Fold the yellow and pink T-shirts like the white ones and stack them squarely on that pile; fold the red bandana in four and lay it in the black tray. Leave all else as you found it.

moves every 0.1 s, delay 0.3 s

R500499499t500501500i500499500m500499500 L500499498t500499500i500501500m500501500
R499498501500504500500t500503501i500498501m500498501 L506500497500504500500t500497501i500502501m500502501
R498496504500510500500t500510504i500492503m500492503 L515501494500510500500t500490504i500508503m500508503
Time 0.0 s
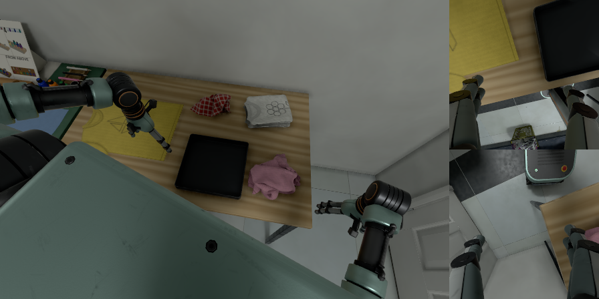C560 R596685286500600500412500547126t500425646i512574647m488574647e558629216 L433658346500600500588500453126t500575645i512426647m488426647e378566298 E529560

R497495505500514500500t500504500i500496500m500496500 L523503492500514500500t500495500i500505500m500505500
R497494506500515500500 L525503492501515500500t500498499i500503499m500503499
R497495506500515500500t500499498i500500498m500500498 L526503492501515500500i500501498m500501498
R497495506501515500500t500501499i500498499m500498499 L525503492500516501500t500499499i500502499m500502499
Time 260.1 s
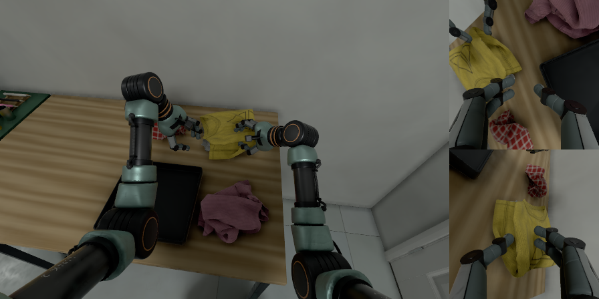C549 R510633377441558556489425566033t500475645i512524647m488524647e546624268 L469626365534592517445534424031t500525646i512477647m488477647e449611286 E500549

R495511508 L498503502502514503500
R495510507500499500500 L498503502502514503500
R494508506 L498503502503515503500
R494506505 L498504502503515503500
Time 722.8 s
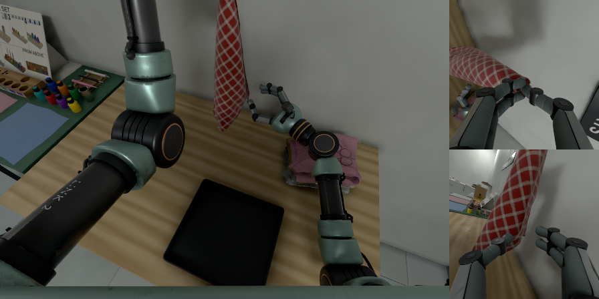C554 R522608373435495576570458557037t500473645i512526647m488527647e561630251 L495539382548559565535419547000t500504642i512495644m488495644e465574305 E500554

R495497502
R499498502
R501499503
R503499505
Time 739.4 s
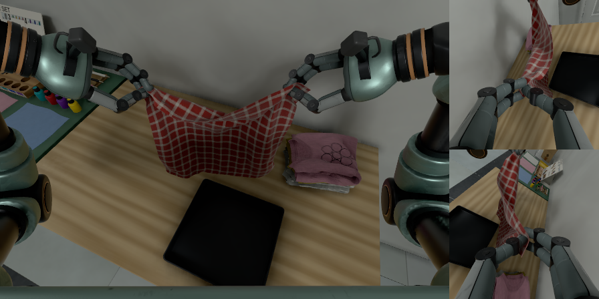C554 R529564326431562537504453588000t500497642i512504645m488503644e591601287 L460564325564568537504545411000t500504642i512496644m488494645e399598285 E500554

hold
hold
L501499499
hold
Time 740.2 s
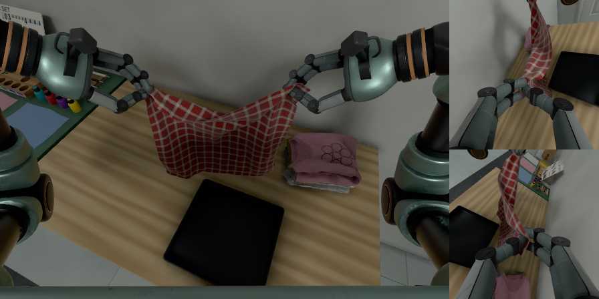C554 R529564326431562536504453588000t500497642i512504645m488503644e591601287 L460564325564568536503545411000t500504642i512496644m488494645e400598285 E500554

hold
hold
hold
hold
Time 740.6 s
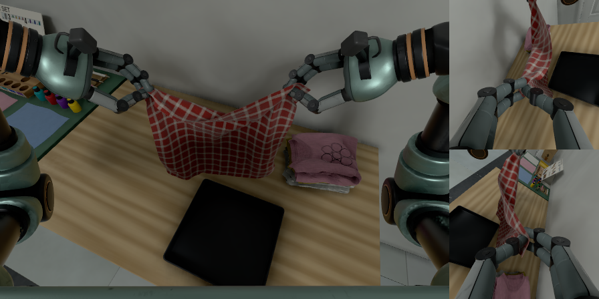C554 R529564326431562536504453588000t500497642i512504645m488503644e591601287 L460564325564568536503545411000t500504642i512496644m488494645e400598285 E500554

hold
hold
hold
hold
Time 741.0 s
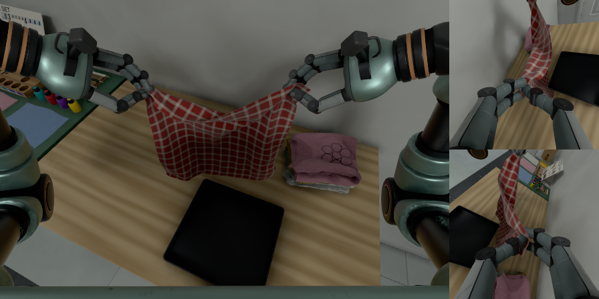C554 R529564326431562536504453588000t500497642i512504645m488503644e591601287 L460564325564568536503545411000t500504642i512496644m488494645e400598285 E500554

hold
hold
hold
B500500501
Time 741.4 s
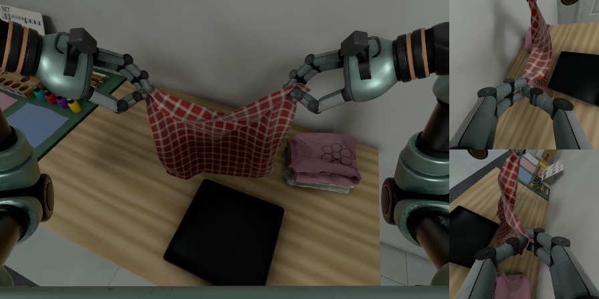C554 R529564326431562536504453588000t500497642i512504645m488503644e591601287 L460564325564568536503545411000t500504642i512496644m488494645e400598285 E500554

B502504509
B504512523
B507521540
Rm500485492 B509528554
B511534565
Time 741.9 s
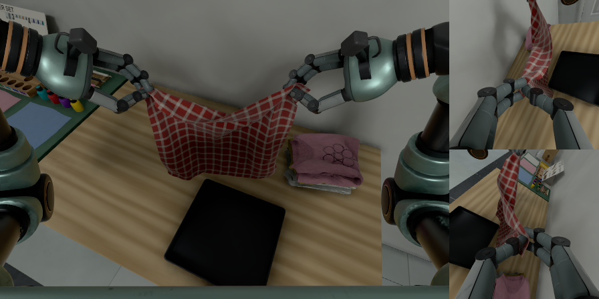C554 R529564326431562536504453588000t500497642i512504645m488503644e590601287 L460564325564568537503545411000t500504642i512496644m488494645e399598285 E500554

B511537570
L499498497501500500500 B511537571
Rm500485493 B510535567
L502498496 B509530560
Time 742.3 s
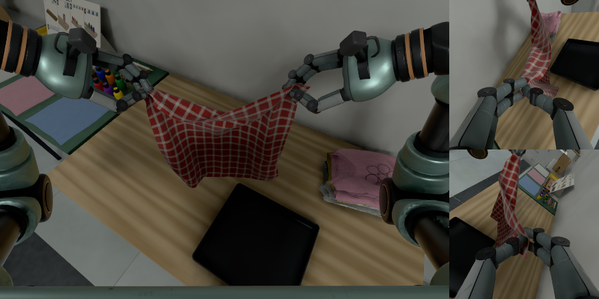C554 R529564326431562536504453588000t500497642i512504645m488504644e594602283 L460564325564568536503545411000t500504642i512496644m488495645e403598286 E500554

B507524547
B505516533
B503508516
hold
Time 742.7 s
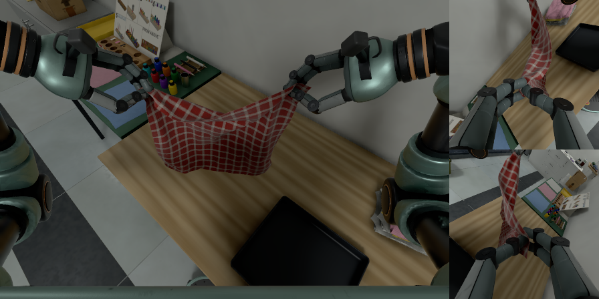C554 R529564325431563536504453588000t500497642i512503645m488503644e595601284 L460564324564568537503545411000t500504642i512496645m488495645e402597286 E500554

R506500498
Ri500484491
hold
Rt500517490m500484491
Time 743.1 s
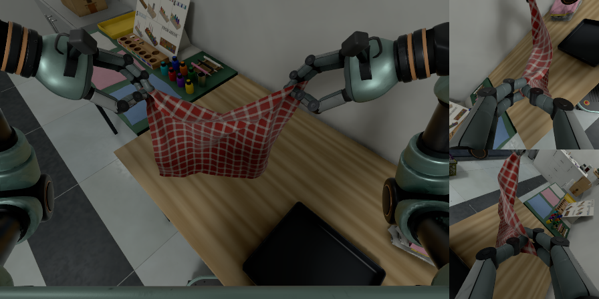C554 R529564325431562536504453588000t500498641i512503645m488504645e592601287 L460564325564568537503545411000t500504642i512496645m488495645e400598285 E500554

hold
hold
hold
hold
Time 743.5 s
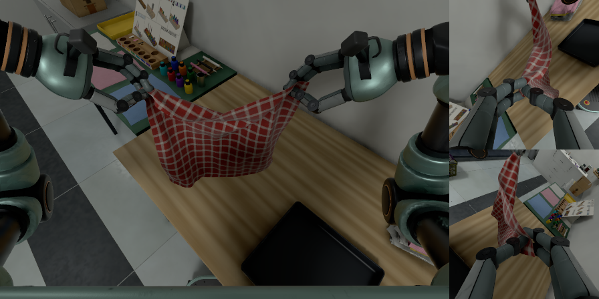C554 R529564326431563536504453588000t500498641i512503645m488504645e591601286 L460564325564568537503545411000t500504642i512496645m488495645e400598285 E500554

hold
hold
hold
hold
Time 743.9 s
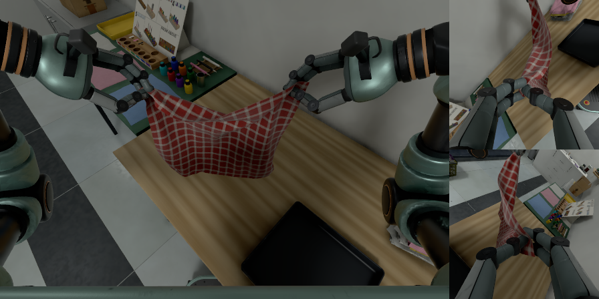C554 R529564325431562536504453588000t500498641i512504645m488504645e591601287 L460564325563568537503545411000t500504642i512496645m488495645e399598285 E500554

hold
hold
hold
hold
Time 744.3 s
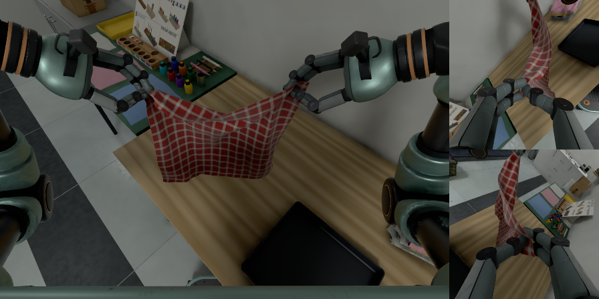C554 R529564326431563536504453588000t500498641i512504645m488504645e591601287 L460564325564568537503545411000t500504642i512496645m488495645e399598285 E500554

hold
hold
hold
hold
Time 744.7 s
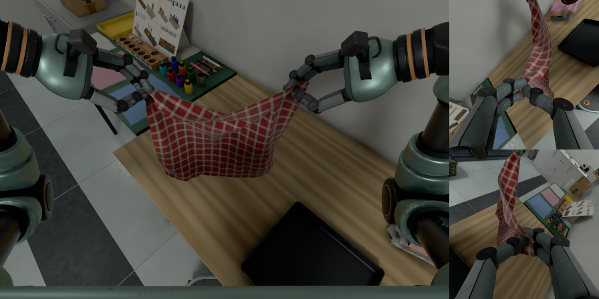C554 R529564325431563536504453588000t500498641i512504645m488504645e591601287 L460564325564568537503545411000t500504642i512496645m488495645e399598285 E500554

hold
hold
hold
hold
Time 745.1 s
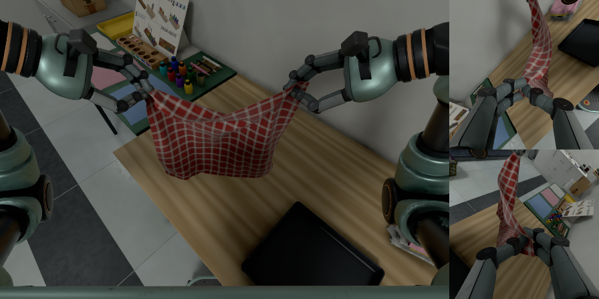C554 R529564325431562536504453588000t500498641i512504645m488504645e591601287 L460564325564568537503545411000t500504642i512496645m488495645e399598285 E500554

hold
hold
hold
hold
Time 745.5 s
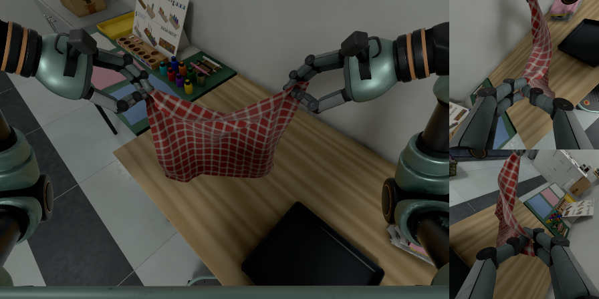C554 R529564325431563536504453588000t500498641i512504645m488504645e591601287 L460564325564568537503545411000t500504642i512496645m488495645e399598285 E500554

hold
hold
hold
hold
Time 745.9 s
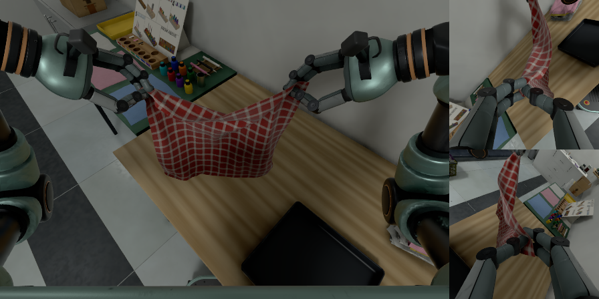C554 R529564325431563536504453588000t500498641i512504645m488504645e591601287 L460564325564568537503545411000t500504642i512496645m488495645e399598285 E500554

R502505496499500499500 L499505496499500500500
R503511494497500498500 L498511494498501500500
R504514493496500497500 L498514493497501500500
R504514493496499497500 L498514494497501500500
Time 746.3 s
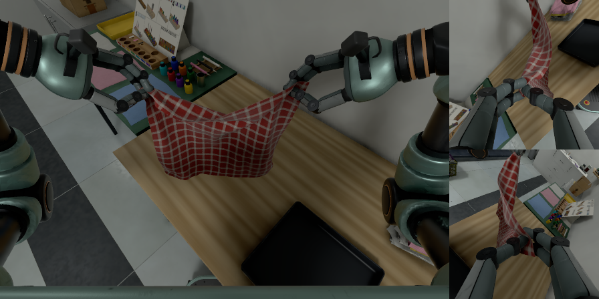C554 R529564325431563536504453588000t500498641i512504645m488504645e591601287 L460564325564568537503545411000t500504642i512496645m488495645e399598285 E500554

R504514493497499498500 L498514494497501500500
R504514493497500498500 L497514494497501501500
R504513493496500497500 L498513493497501501500
R503512494496500497500 L498512494497501500500
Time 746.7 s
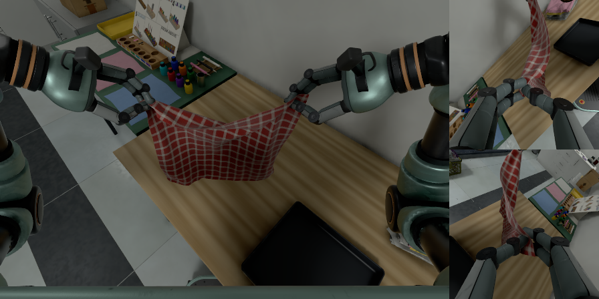C554 R531570323433567532501458591000t500498641i512504645m488504645e593603284 L459570323564569533502542409000t500504642i512496645m488495645e396600280 E500554

R502508496 L498508496
Rt500517490
Rm500483491
hold
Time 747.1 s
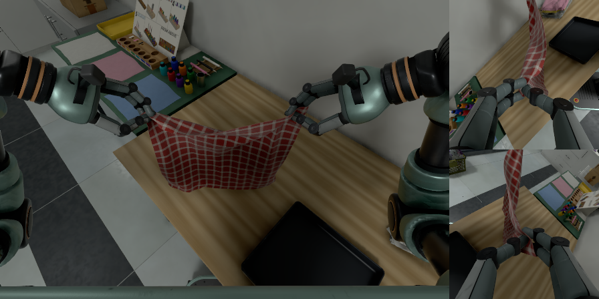C554 R532576321435571529500462593000t500500641i512504645m488505645e594606280 L458576320564571529501538407000t500504642i512496645m488495645e392602274 E500554

hold
Ri500482490
hold
L500499499
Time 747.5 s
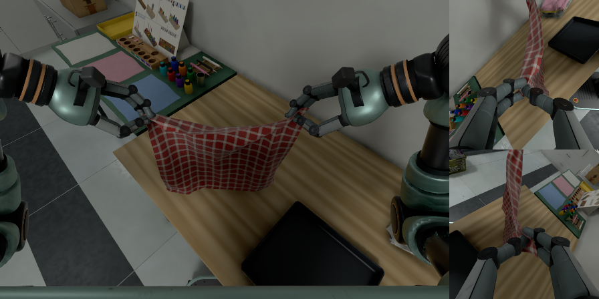C554 R532577321436571529500462593000t500501641i512505646m488505645e595606279 L458576320564571529500538407000t500504642i512496645m488495645e390602273 E500554

L500499499
hold
hold
hold
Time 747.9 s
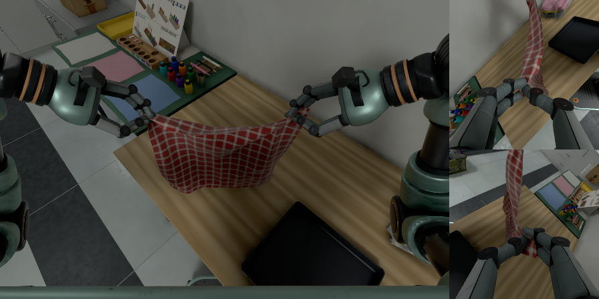C554 R532576321436571529500462593000t500501641i512505646m488505645e595606279 L458576321564571529500538407000t500504642i512496645m488495645e391602273 E500554

hold
hold
hold
hold
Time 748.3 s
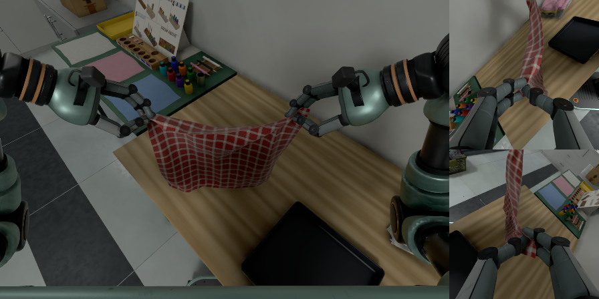C554 R532576321436571529500462593000t500501641i512505646m488505645e595606279 L458576320564571529501538407000t500504642i512496645m488495645e391602273 E500554

hold
hold
hold
hold
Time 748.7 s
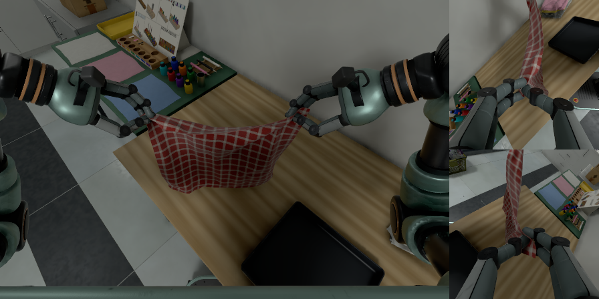C554 R532576321436571529500462593000t500501640i512505646m488505645e595606279 L458576320564571529501538407000t500504642i512496645m488495645e391602273 E500554

Rm500482490
hold
hold
Ri500481490
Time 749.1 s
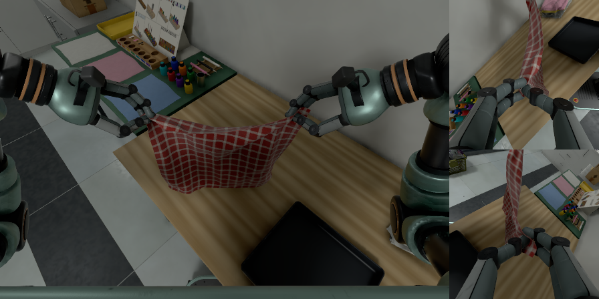C554 R532576321436571529500463593000t500501640i512505646m488505646e595606279 L458576320564571529500538407000t500504642i512496645m488495645e391602273 E500554

hold
hold
hold
hold
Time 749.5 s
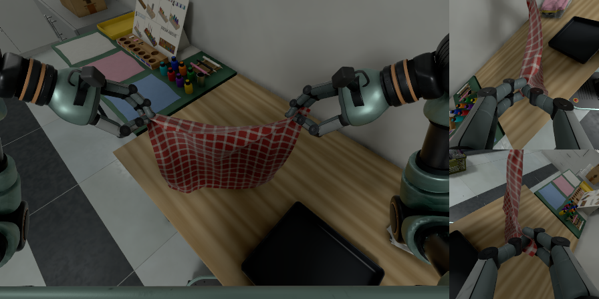C554 R532576321436571529500462593000t500501640i512505646m488504645e595606279 L458576320564571529501538407000t500504642i512496645m488495645e391602273 E500554

hold
hold
hold
hold
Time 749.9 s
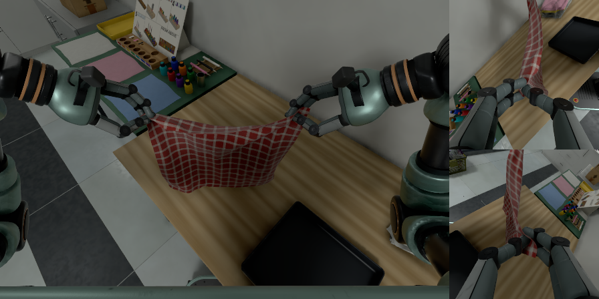C554 R532576321436571529500462593000t500502640i512505646m488504645e595606279 L458576320564571529500538407000t500504642i512496645m488495645e391602273 E500554

hold
hold
hold
hold
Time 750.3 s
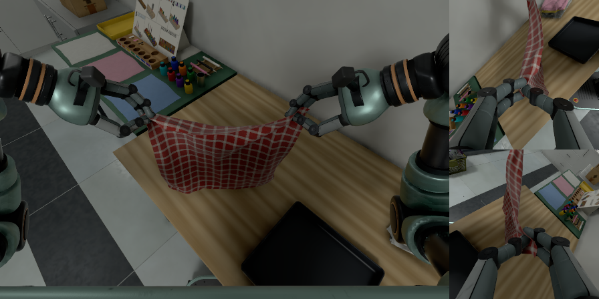C554 R532576321436571529500463593000t500501640i512505646m488504645e595606279 L458576320564571529501538407000t500504642i512496645m488495645e391602273 E500554

hold
Rm500482490
hold
hold
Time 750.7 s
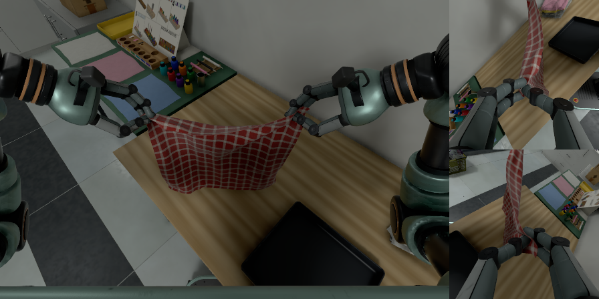C554 R532576321436571529500462593000t500502640i512505646m488505646e595606279 L458576320564571529501537407000t500504642i512496645m488495645e391602273 E500554

hold
R500499499500500500500
hold
hold
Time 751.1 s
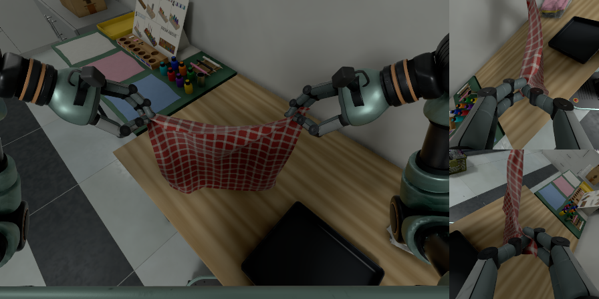C554 R532576321436571529500463593000t500502640i512505646m488505646e595606279 L458576321564571529501538407000t500504642i512496645m488495645e391602273 E500554

hold
hold
hold
hold
